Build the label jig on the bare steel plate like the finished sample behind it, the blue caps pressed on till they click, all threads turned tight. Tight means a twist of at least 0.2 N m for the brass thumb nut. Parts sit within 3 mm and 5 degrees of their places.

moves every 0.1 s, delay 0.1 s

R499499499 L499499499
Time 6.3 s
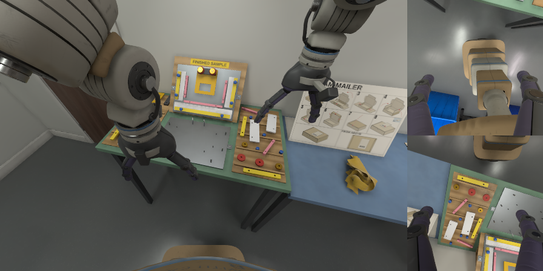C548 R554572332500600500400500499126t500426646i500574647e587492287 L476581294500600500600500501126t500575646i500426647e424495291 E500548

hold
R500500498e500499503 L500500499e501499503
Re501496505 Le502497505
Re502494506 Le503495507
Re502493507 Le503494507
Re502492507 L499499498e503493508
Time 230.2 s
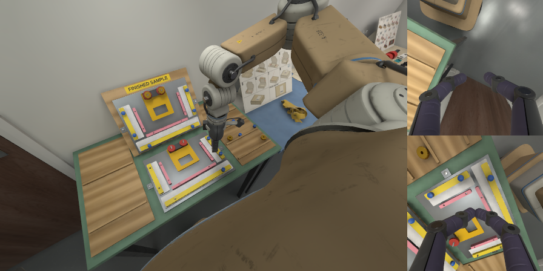C552 R509623334500600500503500400000t500493646i500506646e552530354 L398622234500600500456500410026t500521646i500479647e376525193 E457552

hold
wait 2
R507501504500502500500t500501499i500498499
R513503511500504500500t500495500i500504500
R523506521500508500500t500487500i500513500
R531508529500512500500t500484500i500517500
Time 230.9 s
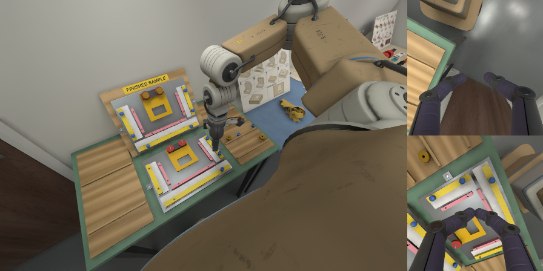C552 R511624337500600500500500400001t500490645i500508646e558531354 L398622233500600500457500410026t500521646i500479647e376525193 E457552

R540511536500518500500t500488500
R544513541501523500500t500495500
R547514544501527500500i500503500
R547514543501528500500
R546513543500529500500i500499500
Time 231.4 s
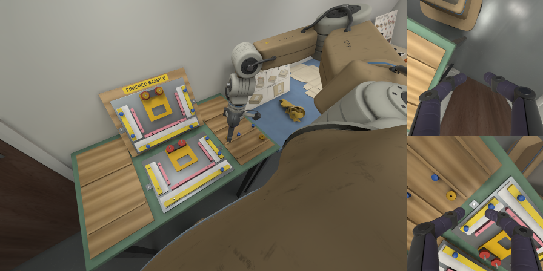C552 R530630355500600500468500405030t500476646i500523646e577536349 L397622233500600500457500410026t500521646i500479647e376525192 E457552

R547514544501530499500t500501500e517504491
R546513543501528499500e508502495
R543513542501525499500
R540515538501521500500
R533516532501516500500
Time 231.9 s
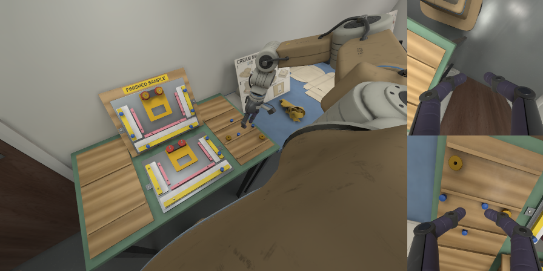C552 R556639380500600499424499435028t500477646i500522646e585540346 L397622233500600500457500410026t500521646i500479647e375525192 E457552

R522514521501510499500
R513512512501506499500
R505506505
R501501501
hold
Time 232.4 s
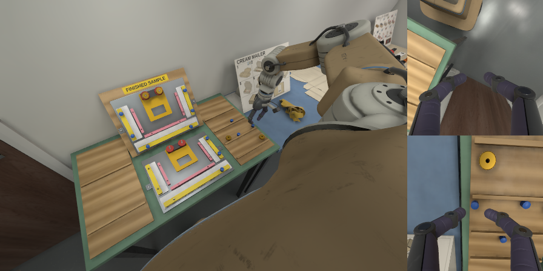C552 R564645388500600499416500446028t500477646i500522646e581543347 L397622233500600500457500410026t500521646i500479647e376525192 E457552

R500498498501500500500
hold
hold
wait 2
R499498498
R498498497
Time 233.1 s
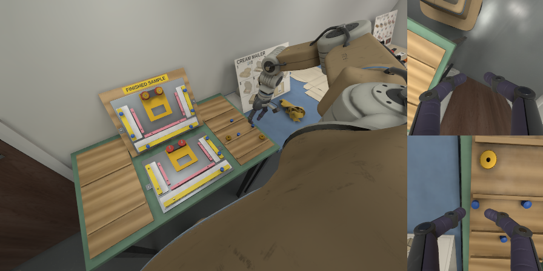C552 R564645389500600500416500446028t500477646i500522646e581543347 L397622233500600500457500410026t500521646i500479647e376525192 E457552

hold
hold
hold
R500504499
R500510500
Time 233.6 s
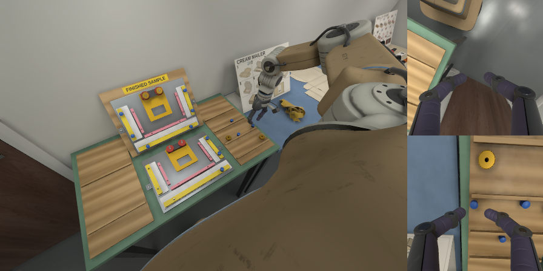C552 R564646388500600500416500446028t500477646i500522646e581543347 L397622233500600500457500410026t500521646i500479647e376525192 E457552

R500513500
R500512500
R500512499
R501510499
R500505499
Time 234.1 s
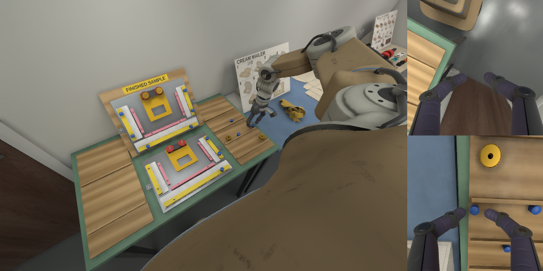C552 R564653389500600500416500446028t500477646i500522646e578546348 L397622233500600500457500410026t500521646i500479647e376525192 E457552

hold
R500498498
hold
Rt500504500i500496500
R500498499500499500500
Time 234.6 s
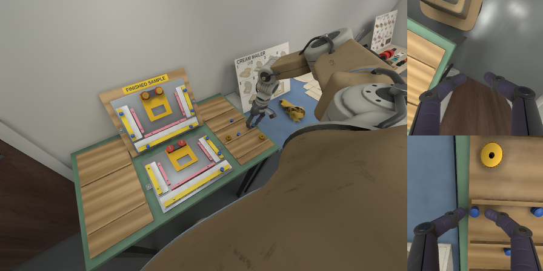C552 R564654389500600500416500446027t500478646i500522646e577547348 L397622233500600500457500410026t500521646i500479647e376525192 E457552

R500499499t500504500i500496500
R500499499500499500500t500504500i500496500
Rt500504500i500496500
R500498498t500504500i500496500
Rt500504500i500496500
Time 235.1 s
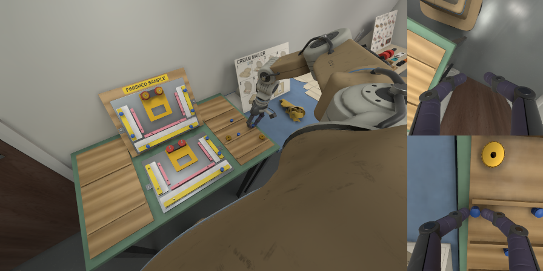C552 R564654389500600500416500445014t500485646i500516646e577547349 L397622233500600500457500410026t500521646i500479647e376525192 E457552

Rt500502500i500499500
Rt500502499i500496498
Rt500505498i500491497
R500497499t500508497i500487495
R500490498i500488496
R498483497t500508497
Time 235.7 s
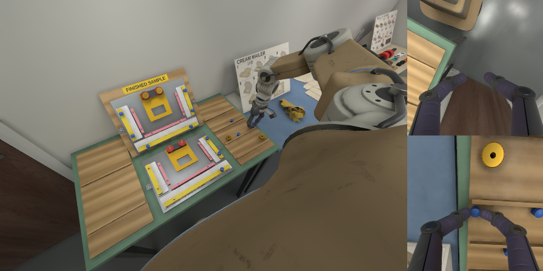C552 R564654389500600500416500445011t500486646i500514646e577547349 L397622233500600500457500410026t500521646i500479647e376525192 E457552

R491478493t500508497
R480477488
R465484480
R452492472
R444498468
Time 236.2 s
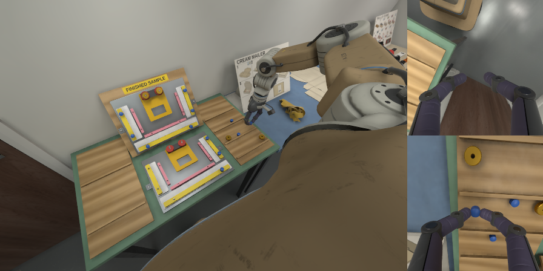C552 R556645385500600500416500445011t500486646i500514646e580543348 L397622233500600500457500410026t500521646i500479647e375525192 E457552

R444499468
R445499468
R444498467
R444498468e458502510
R443498468
